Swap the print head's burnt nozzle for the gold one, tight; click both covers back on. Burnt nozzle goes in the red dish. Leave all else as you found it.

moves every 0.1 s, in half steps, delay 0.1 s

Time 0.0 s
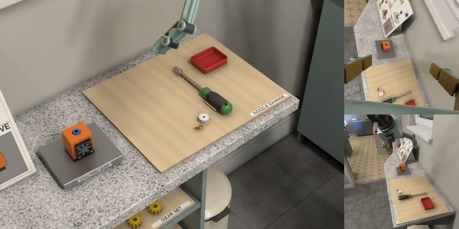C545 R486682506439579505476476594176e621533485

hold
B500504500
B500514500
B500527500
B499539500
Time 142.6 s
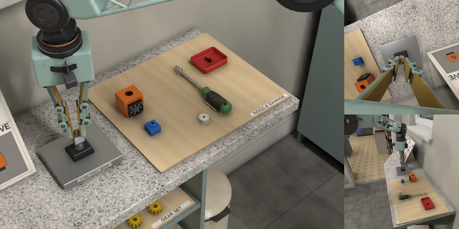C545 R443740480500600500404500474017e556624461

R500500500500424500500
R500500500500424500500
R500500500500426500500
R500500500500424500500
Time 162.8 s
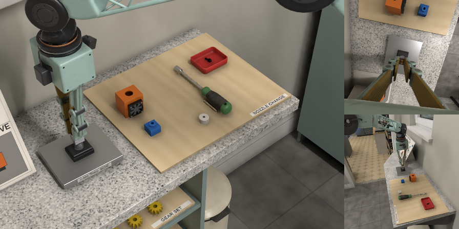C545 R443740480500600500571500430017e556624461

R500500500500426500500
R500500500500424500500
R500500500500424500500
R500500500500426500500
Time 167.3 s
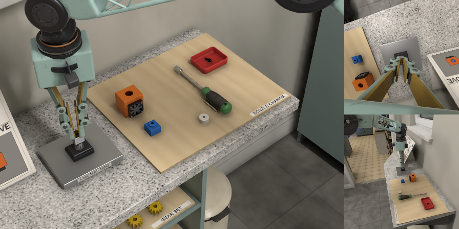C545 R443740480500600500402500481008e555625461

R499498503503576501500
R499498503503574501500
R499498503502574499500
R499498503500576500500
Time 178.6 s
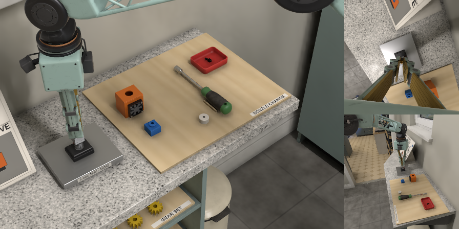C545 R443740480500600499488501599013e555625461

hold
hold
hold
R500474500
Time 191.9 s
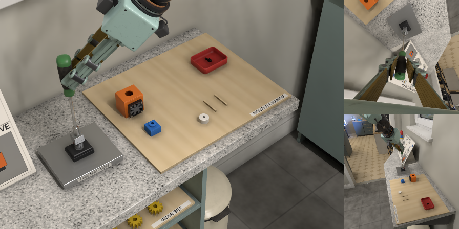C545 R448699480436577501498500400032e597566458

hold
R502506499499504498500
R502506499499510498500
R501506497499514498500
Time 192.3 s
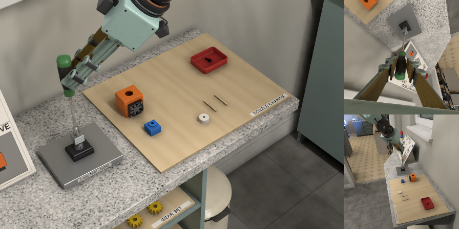C545 R448699480436577502497500400032e597566458

R499504498499516498500
R499504498499516498500
R499504498499516498500
R499504498498516501500
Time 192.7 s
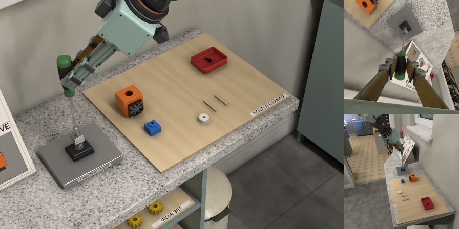C545 R448698479437577509487501401032e597566455

R499504498498516501500
R499504498498516501500
R499504498497518499500
R499504498497522499500
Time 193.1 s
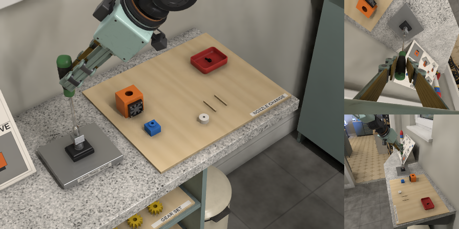C545 R448699478438577515477501403032e596566451

R499504498498524501500
R499504498498526501500
R499504498496528501500
R499504496498528501500
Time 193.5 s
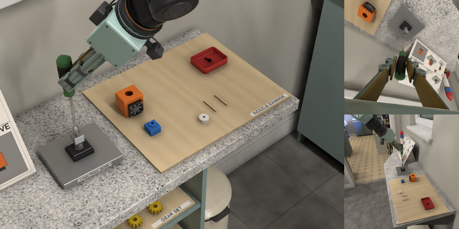C545 R448699478441577524463501407032e595567447

R497504499498526501500
R498502501498522501500
R498502501498518501500
R498504501500512500500
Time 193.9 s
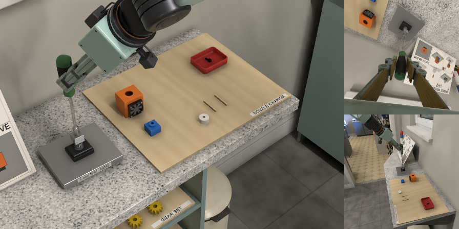C545 R448699477445577532450500413033e593569443

hold
hold
R499502503500510500500
R498502501500514500500
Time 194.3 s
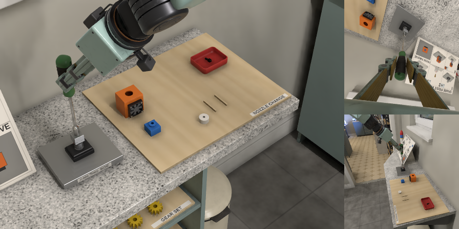C545 R448699477445577534447500415033e592569442

R498502501500518500500
R498502501500518500500
R497502499500518500500
R498502501500514500500
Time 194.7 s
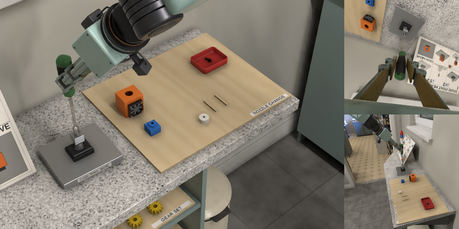C545 R447699477448577538441500419033e591570440

hold
R501502502
R501502502498504501500
hold
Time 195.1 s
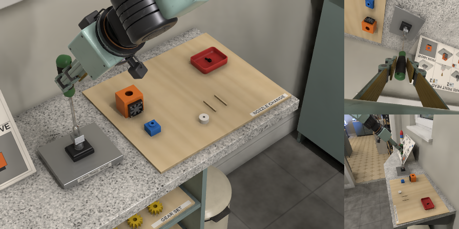C545 R447699476450577541437500422033e589571439

hold
R501498502500498500500
R503492501500492500500
R503482501500492500500
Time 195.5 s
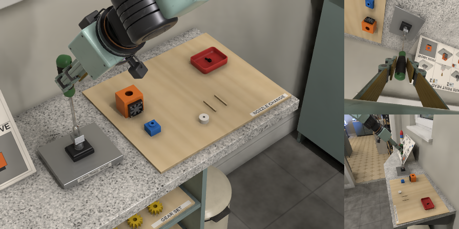C545 R447699477450577540438500422033e590571439

R500470500
R499466498
R499470498
R500480500500500500500
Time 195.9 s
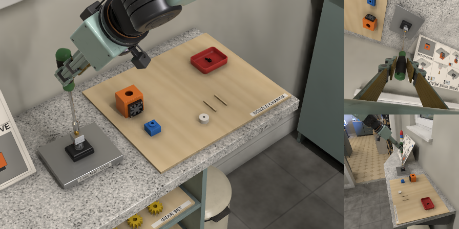C545 R447694477449577538440500420033e593569440

hold
hold
hold
hold
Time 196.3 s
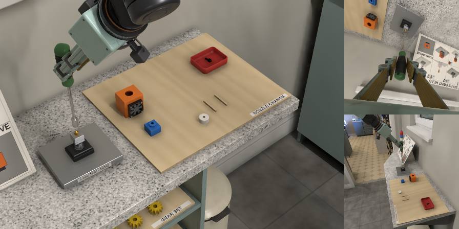C545 R447691477449577538440500420033e593568440

R500514500501496502500
R499526498503494501500
R500528500
R500520500502498499500
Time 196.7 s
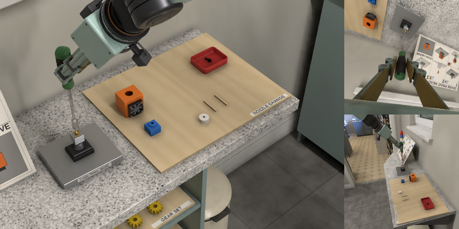C545 R447694477447576537442500418033e593568440

R503510501500494500500
R503506501500488500500
R503504503499480498500
R500504504499478498500
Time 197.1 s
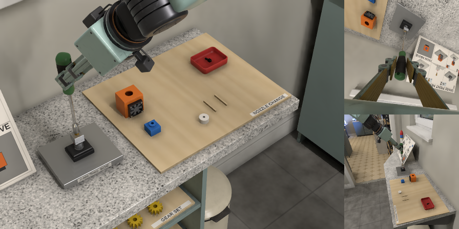C545 R448697477445576536446501416033e593569441

R502504506
R503504501500500500500
R499506496502504499500
R499510498501504497500
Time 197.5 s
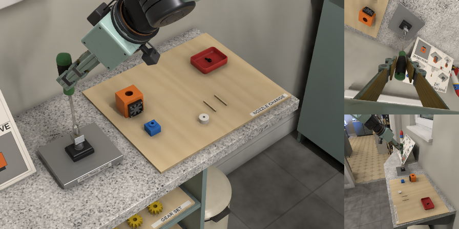C545 R448698477442576530454500411033e594567444

R500510500499502498500
hold
hold
hold
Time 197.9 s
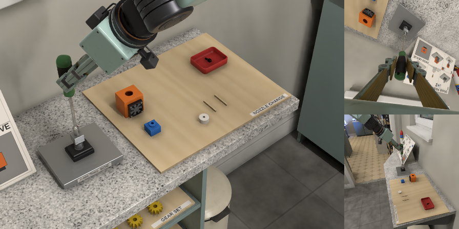C545 R448699477443576531452500412033e593568444

R500502500502502499506
R500502500
R500502500500498500500
R499502503499494498500
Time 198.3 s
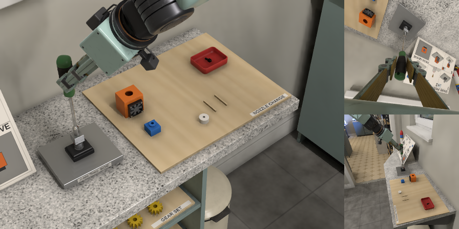C545 R448699477443576532452501412033e593568443

R501500502499490498500
R501502502500484500500
R501500504502478499500
R502500506499474498500
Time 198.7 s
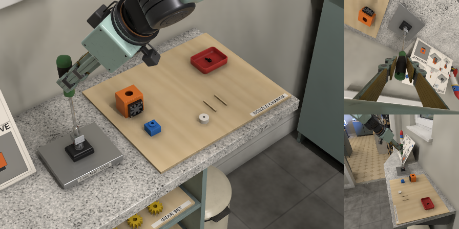C545 R448699477441576528457500410033e594567445

R503500503499476498500
R503502503501478502500
R503500503500482500500
R501500504499484498500
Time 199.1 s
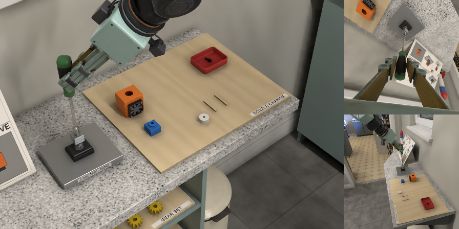C545 R448699478437576518473501404033e596566450

R502500499499484498500
R501500502500486500500
R501500502500486500500
R500500500499486498500
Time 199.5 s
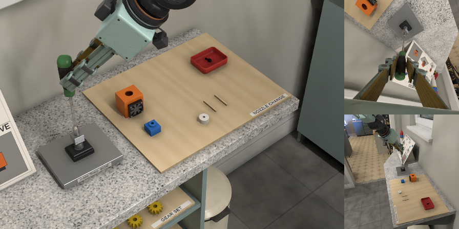C545 R448699479436576512483501401032e597566453

R500500500499486498500
R501500502500484500500
R501500502501482502500
R500500500500484500500
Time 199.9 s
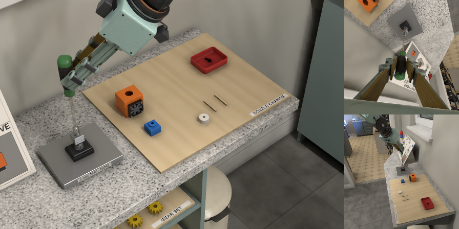C545 R448699480435576506493501400031e597566456

R498500501499488498500
R500500500500492500500
R499500498
hold
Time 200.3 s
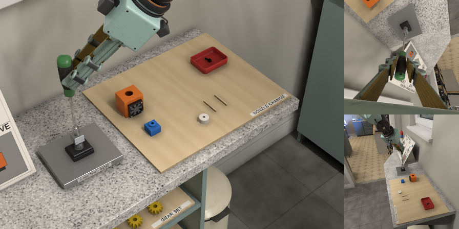C545 R448699480435576500501501400032e597566459

R500500500499498498500
R500500500
R500500500497498499490
hold
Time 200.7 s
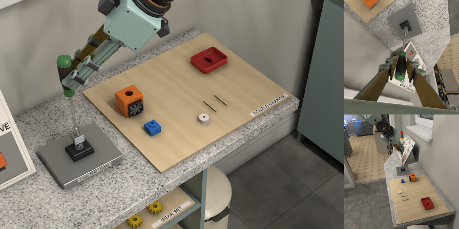C545 R448699480435576500501501400032e597566459

hold
hold
hold
hold
R499500498499504498500
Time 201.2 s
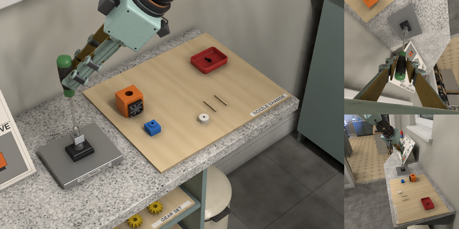C545 R448699480435576500501501400031e597566459

R499502498499508498500
R501502497500512500500
R501502497498514501500
R499502496497514499500
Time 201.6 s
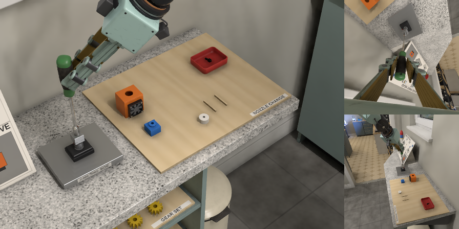C545 R449699480435576504496501400031e597566457

R499504498499514498500
R499504498500514500500
R499504496500514500500
R499504496499514498500
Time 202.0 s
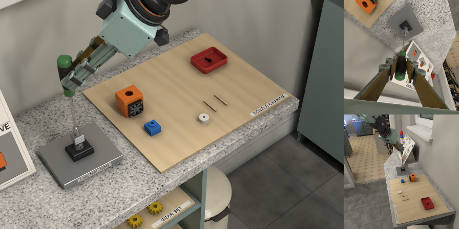C545 R448699479436576510486501401031e597566454

R500504496500514500500
R499504498500514500500
R499502498497516499500
R499502498499520498500
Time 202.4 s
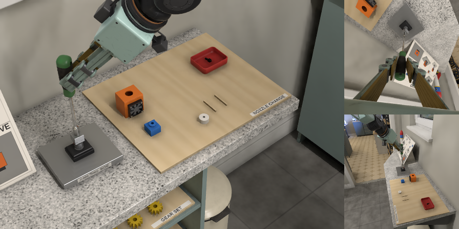C545 R448699478437576516477501403031e596566451

R497502497500524500500
R497502499500522500500
R497502499500520500500
hold
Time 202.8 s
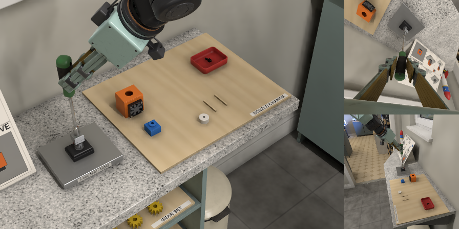C545 R448699478439576523466501406032e595567448

hold
hold
R500496500499500498500
R501488502499494498500
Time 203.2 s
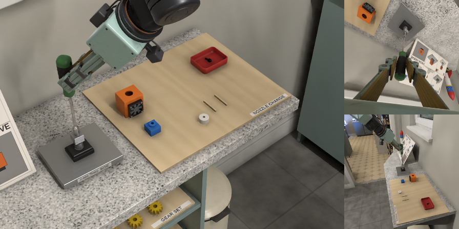C545 R448699478440576525463501407032e595567447

R501474502500494500500
R500454500
R502434499
R506432504505496496500
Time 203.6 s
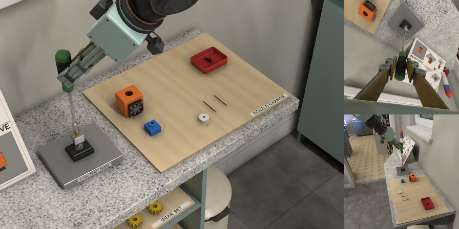C545 R448694478439576523466500406032e597565447

R528458517521484487500
R550496529537470479500
R562532538545464473500
R567546538548464470500
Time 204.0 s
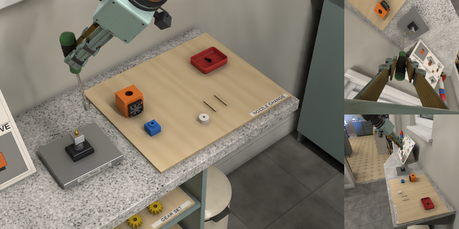C545 R454685481443578527478517404032e603560447

R567552538548464468500
R567554538547464466500
R567552538546462464500
R567552538546462464500
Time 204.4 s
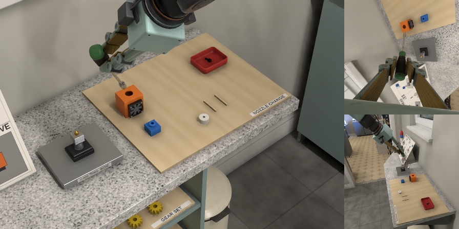C545 R468696489450578539513550415032e604559446

R567554538544462463500
R567554538543462461500
R569554537543460461500
R569554537541458462500
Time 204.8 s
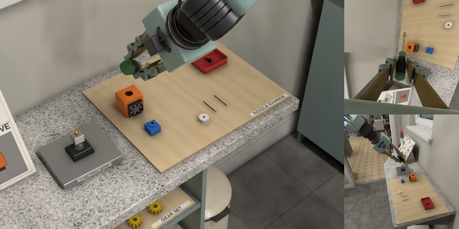C545 R482707497457575550550566444032e603560446

R569554539538458461500
R569556539538458459500
R572558540538458459500
R572558540536456460500
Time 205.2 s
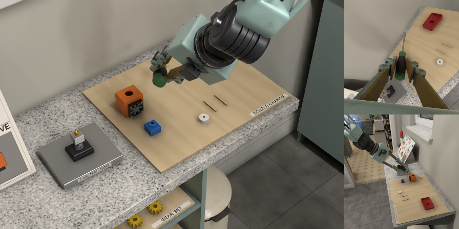C545 R497718505459571557580558486032e600562448

R575556541534456461500
R575558543531454460500
R577562542529454460500
R577562542526456462500
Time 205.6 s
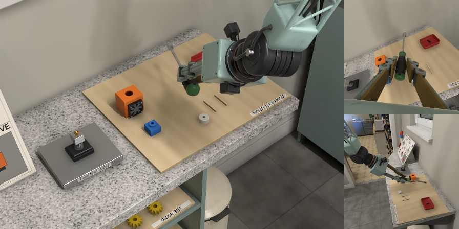C545 R513731514457567560590531530032e597566455

R569566537521462466500
R556570532515472473500
R531564518509484484500
R511554506
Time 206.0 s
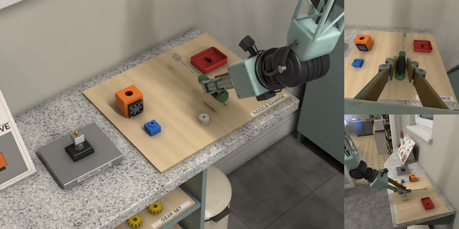C545 R527745522455568558581503559032e592573466

R502538499
R500524500
R500510500
hold
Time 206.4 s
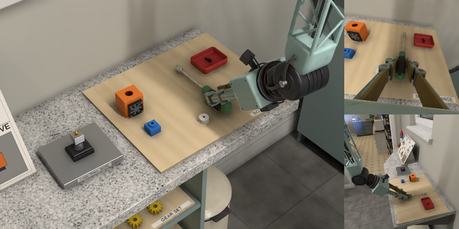C545 R529754523456569558580500560032e586580468

hold
hold
R500500500501498502520
hold
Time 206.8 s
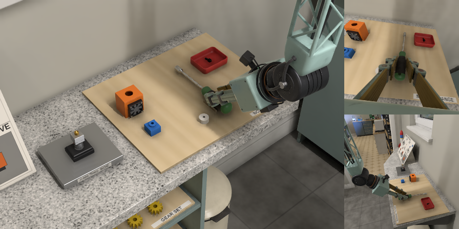C545 R529754523456569558580500561032e586580469

hold
hold
hold
hold
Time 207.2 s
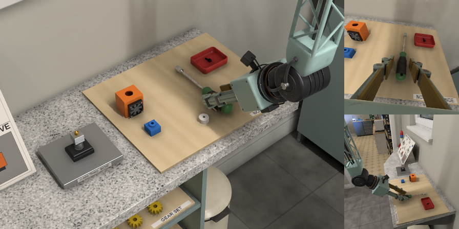C545 R529754523455568558579500561052e586580469

R503480497
R503458492
R500438483
R487436473501500497500
R461460457500500496500
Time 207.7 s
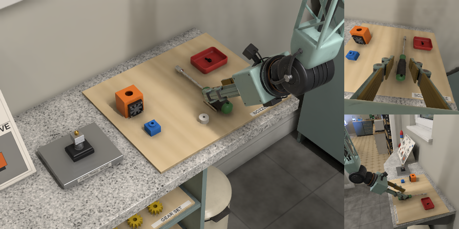C545 R529747521455568558579501561052e591574466

R435492446500502494500
R421512441
R422510439499502496500
R424510440497502497500
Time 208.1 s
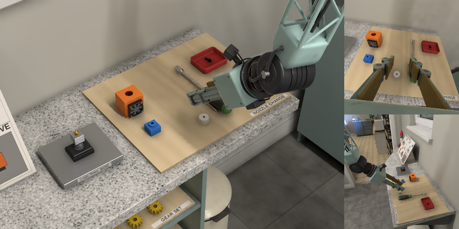C545 R517742511458570558579497561052e591572455

R424510440496502500500
R428510443494502500500
R434508449494500500500
R448506462494500502500
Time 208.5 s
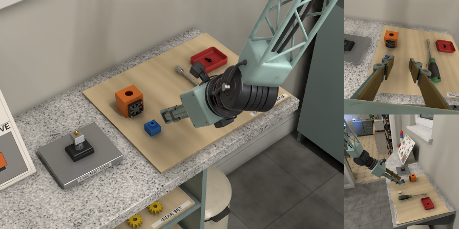C545 R501745498461572557581497558052e584577445

R466504473494500502500
R482502488
hold
hold
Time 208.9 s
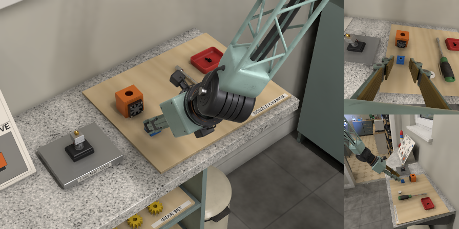C545 R493746492462574556582499557052e582580442

hold
R500500500
hold
hold
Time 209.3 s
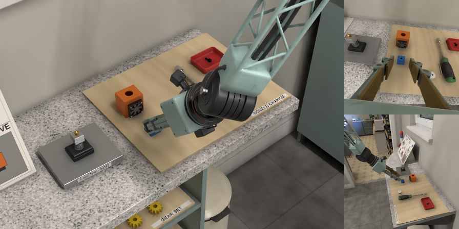C545 R493746492461574555581500558052e582580442

R493514509
R486528519500498500500
R480538525
R482534524
